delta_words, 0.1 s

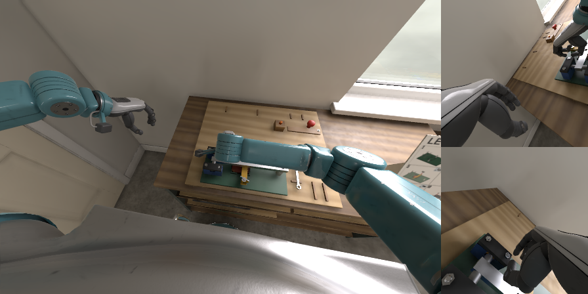R 22 511 305, 0 100 0, 16 0 99, 5, tips 18 33 107, 18 61 108, 7 43 74. L -258 387 329, 0 100 0, -49 0 -87, 33, tips 15 -23 124, 23 -70 126, 7 -71 126. Base. Camera 587, 0 84 54, 100 0 0

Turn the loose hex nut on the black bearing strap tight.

R left 23 away 7 close 1t500500500i500500500m500500500 L left 1 down 1 close 1t500500500i500500500m500500500 B500500500
